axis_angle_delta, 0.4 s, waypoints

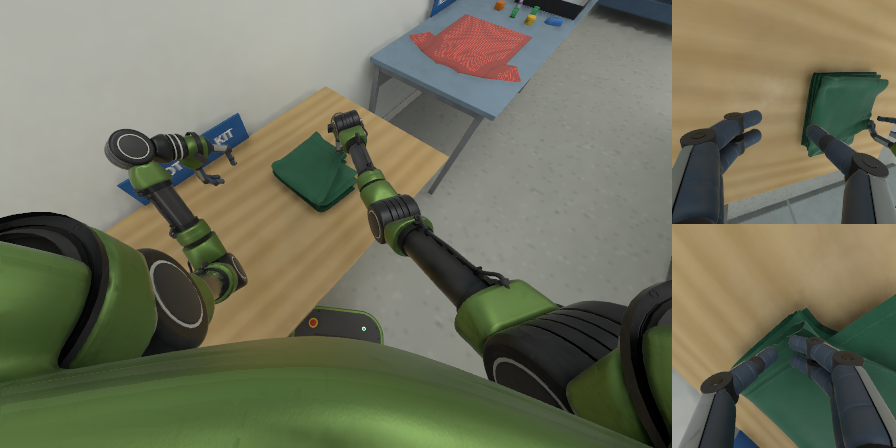R 797 74 99, 25 7 -97, -92 -28 -26, 12, tips 0 -15 145, 12 14 147, -12 14 146. L 516 397 232, 28 -19 -94, 75 -57 34, 49, tips 0 33 145, 12 -32 147, -12 -32 146. Base. Camera 97 9 773, 45 5 -89, 11 -99 0

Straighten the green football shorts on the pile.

right position: -0.6 -0.9 -2.6; rotation: -0.08 0.26 -0.96 2.6; gripper: 1.2; thumb: 0.0 0.0 0.0; index: 0.0 0.0 0.0; middle: 0.0 0.1 0.0
left thumb: 0.0 0.0 0.0; index: 0.0 -0.1 -0.1; middle: 0.0 0.0 0.0
base: 0.0 0.0 0.0
